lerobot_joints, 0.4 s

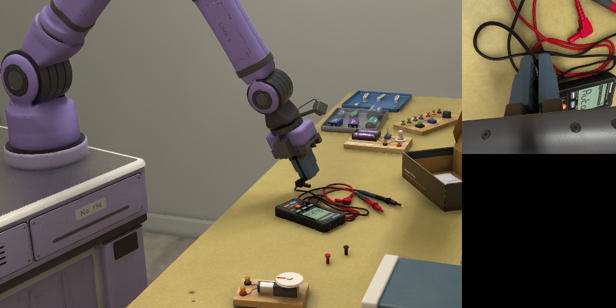R joints 83 40 12 113 7 5 -81, 436 -662 61, 24 -32 -92, -5 -95 31, 5. Camera -818 -1468 613, 74 59 -32, 61 -79 -5
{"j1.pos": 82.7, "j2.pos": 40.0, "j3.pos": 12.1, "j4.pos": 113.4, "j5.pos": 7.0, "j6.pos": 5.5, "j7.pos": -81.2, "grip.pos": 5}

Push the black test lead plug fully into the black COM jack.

{"j1.pos": 81.0, "j2.pos": 39.2, "j3.pos": 9.4, "j4.pos": 121.4, "j5.pos": 8.5, "j6.pos": -2.7, "j7.pos": -78.1, "grip.pos": 0}
